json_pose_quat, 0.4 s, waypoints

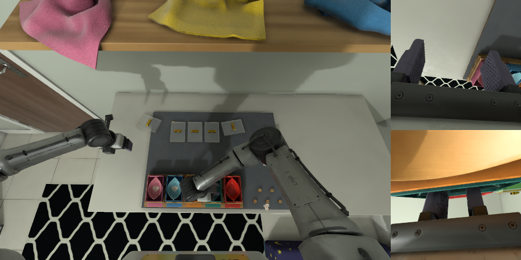R 216 -89 55, 0 -62 -78, 100 2 -1, 27. L 392 335 167, 0 0 -100, -1 -100 0, 81. Base. Head 0 69. Camera 216 0 822, 36 0 -93, 0 -100 0
{"right": {"position": [0.216, -0.089, 0.055], "rotation": [0.231, 0.659, 0.676, -0.236], "gripper": 0.027}, "left": {"position": [0.392, 0.335, 0.167], "rotation": [0.002, -1.000, 0.004, 0.001], "gripper": 0.081}, "base": [0.000, 0.000, 0.000], "head": [0.001, 1.199]}

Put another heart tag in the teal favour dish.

{"right": {"position": [0.217, -0.089, 0.068], "rotation": [0.234, 0.658, 0.675, -0.238], "gripper": 0.042}, "left": {"position": [0.393, 0.336, 0.167], "rotation": [0.001, -1.000, 0.004, 0.000]}, "head": [0.003, 1.199]}
